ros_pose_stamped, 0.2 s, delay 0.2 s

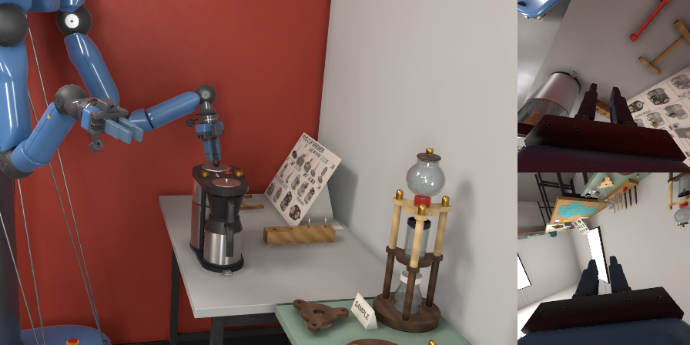R 508 -463 469, 85 -49 -21, 50 87 0, 23. L 548 310 226, 19 -14 -97, 59 81 0, 26. Base. Camera 937 -1744 781, -10 96 -28, 99 13 7
right_pose: {position: {x: 0.5084, y: -0.4632, z: 0.4688}, orientation: {x: 0.200, y: 0.751, z: -0.162, w: 0.609}}
right_gripper: {position: 0.0231}
left_pose: {position: {x: 0.5481, y: 0.3095, z: 0.2263}, orientation: {x: 0.308, y: 0.944, z: -0.039, w: 0.114}}
left_gripper: {position: 0.0259}
base: {forward: 0.0000, left: 0.0000, turn_left: 0.000}

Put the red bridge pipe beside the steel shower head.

right_pose: {position: {x: 0.5086, y: -0.4634, z: 0.4686}, orientation: {x: 0.200, y: 0.751, z: -0.163, w: 0.608}}
left_pose: {position: {x: 0.5331, y: 0.3771, z: 0.1615}, orientation: {x: 0.398, y: 0.915, z: -0.027, w: 0.063}}
base: {forward: 0.0001, left: 0.0001, turn_left: 0.000}
